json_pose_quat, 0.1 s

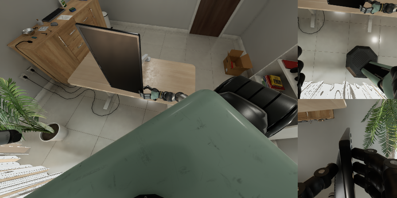R 507 -215 952, 74 67 -5, -67 74 0, 20, tips 0 -23 144, 23 14 146, 0 15 146, -23 15 146. L 273 171 1499, 28 -30 -91, -70 -71 1, 126, tips 0 76 145, 23 -74 147, 0 -74 147, -23 -74 147. Camera 107 -35 1636, 39 -25 -88, -53 -85 0
{"right": {"position": [0.507, -0.215, 0.952], "rotation": [0.642, -0.260, 0.678, 0.247], "gripper": 0.020, "thumb": [0.000, -0.023, 0.144], "index": [0.023, 0.014, 0.146], "middle": [0.000, 0.015, 0.146], "ring": [-0.023, 0.015, 0.146]}, "left": {"position": [0.273, 0.171, 1.499], "rotation": [0.087, 0.905, -0.370, 0.193], "gripper": 0.126, "thumb": [0.000, 0.076, 0.145], "index": [0.023, -0.074, 0.147], "middle": [0.000, -0.074, 0.147], "ring": [-0.023, -0.074, 0.147]}}

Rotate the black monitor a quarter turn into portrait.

{"right": {"position": [0.507, -0.215, 0.955], "rotation": [0.644, -0.260, 0.676, 0.247], "gripper": 0.005, "thumb": [0.000, -0.013, 0.141], "index": [0.023, 0.008, 0.145], "middle": [0.000, 0.009, 0.144], "ring": [-0.023, 0.009, 0.144]}, "left": {"position": [0.273, 0.172, 1.499], "rotation": [0.087, 0.905, -0.370, 0.194]}}
